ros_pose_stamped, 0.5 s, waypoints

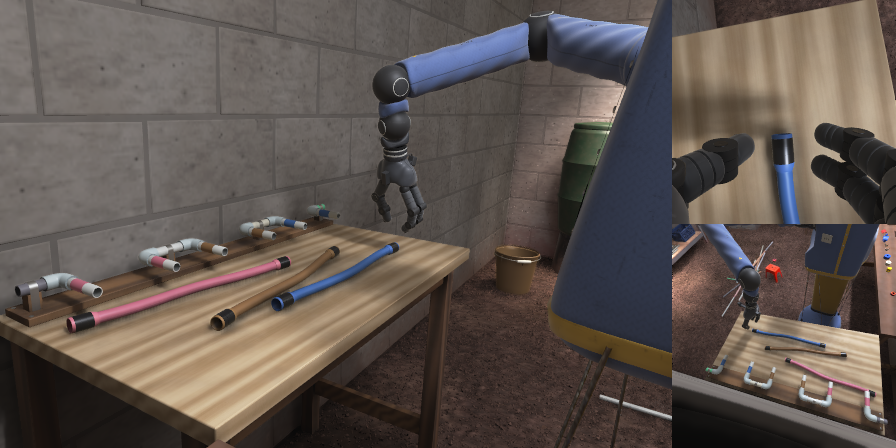R 731 -330 95, 9 -29 -95, -99 3 -10, 50, tips 0 -37 176, 15 36 178, -15 36 178. Base. Camera -27 760 395, 65 -72 -24, -74 -67 4
pose: {position: {x: 0.7305, y: -0.3295, z: 0.0953}, orientation: {x: 0.684, y: -0.713, z: 0.135, w: 0.068}}
gripper: {position: 0.0505}
thumb: {thumb_x: 0.0000, thumb_y: -0.0373, thumb_z: 0.1764}
index: {index_x: 0.0152, index_y: 0.0357, index_z: 0.1778}
middle: {middle_x: -0.0152, middle_y: 0.0357, middle_z: 0.1778}
base: {forward: 0.0000, left: 0.0000, turn_left: 0.000}

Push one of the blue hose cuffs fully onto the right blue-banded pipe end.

pose: {position: {x: 0.7530, y: -0.2983, z: 0.0610}, orientation: {x: 0.723, y: -0.657, z: 0.131, w: 0.168}}
gripper: {position: 0.0511}
thumb: {thumb_x: 0.0000, thumb_y: -0.0379, thumb_z: 0.1765}
index: {index_x: 0.0152, index_y: 0.0360, index_z: 0.1778}
middle: {middle_x: -0.0152, middle_y: 0.0360, middle_z: 0.1778}
